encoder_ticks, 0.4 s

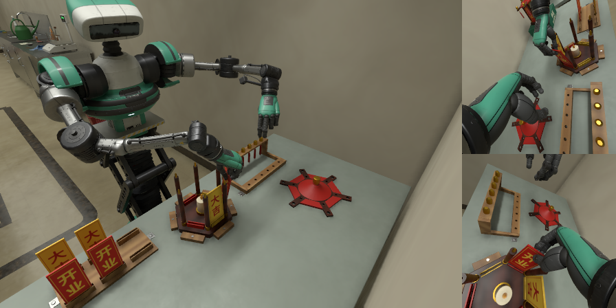R joints 72 13 -66 63 81 -66 -20, 562 52 167, -12 3 -99, 44 90 -3, 0, tips 15 40 123, 23 52 125, 6 51 125, -10 43 56, -22 42 51. L joints 75 62 -64 87 101 -69 -34, 536 272 242, 0 0 -100, -58 81 0, 34, tips 15 -22 124, 24 -71 125, 6 -71 126, -10 -40 66, -21 -39 59. Torso joints 347. Base. Camera 1018 -415 689, -57 61 -55, 73 68 -1
2866,2197,1302,2764,2975,1295,1817,0,15,40,123,23,52,125,6,51,125,-10,43,56,-22,42,51,2901,2751,1315,3041,3201,1268,1666,34,15,-22,124,24,-71,125,6,-71,126,-10,-40,66,-21,-39,59,347,0,0,2048

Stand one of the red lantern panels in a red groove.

2864,2196,1303,2756,2976,1297,1808,0,17,81,98,18,31,113,4,28,109,-10,43,56,-21,41,51,2901,2751,1315,3042,3201,1268,1666,34,15,-22,124,24,-71,126,6,-71,126,-10,-40,65,-22,-40,59,347,0,0,2048
